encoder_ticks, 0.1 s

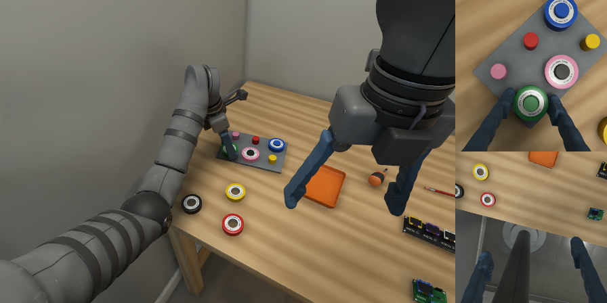R joints 108 34 -75 127 -106 124 -133, 327 -94 293, 0 0 -100, 13 -99 0, 124. L joints 46 -1 -6 74 145 139 79, 663 135 31, 14 -25 -96, -87 -50 0, 54. Camera 100 17 580, 70 15 -70, 21 -98 0
3272,2434,1194,3496,839,3461,531,124,2571,2040,1975,2885,3700,3633,2951,54

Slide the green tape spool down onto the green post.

3272,2434,1194,3496,839,3461,531,124,2571,2040,1974,2885,3700,3633,2951,68
